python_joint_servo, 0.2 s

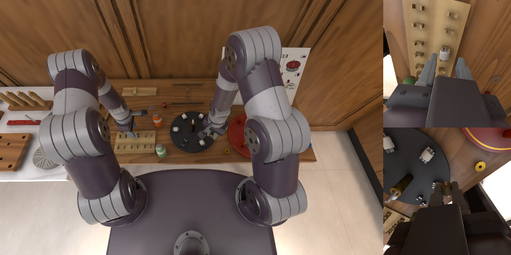R joints -17 39 15 121 7 5 43, 359 -96 107, 1 1 -100, -54 -84 -2, 21. L joints 16 36 39 91 1 14 75, 400 287 60, -1 -1 -100, 100 3 -1, 41. Torso joints 782. Base. Head 0 62. Camera 8 1 839, 47 0 -88, 0 -100 0
right.servo_j([-0.294, 0.673, 0.257, 2.111, 0.121, 0.088, 0.745])
right.gripper.move(0.021)
left.servo_j([0.284, 0.634, 0.682, 1.588, 0.018, 0.243, 1.302])
left.gripper.move(0.041)
torso.move(0.782)
base.move(0.000, 0.000, 0.000)
head.move(-0.001, 1.083)

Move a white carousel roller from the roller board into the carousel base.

right.servo_j([-0.121, 0.679, 0.271, 2.128, 0.070, 0.055, 0.649])
right.gripper.move(0.016)
left.servo_j([0.284, 0.634, 0.683, 1.589, 0.015, 0.242, 1.305])
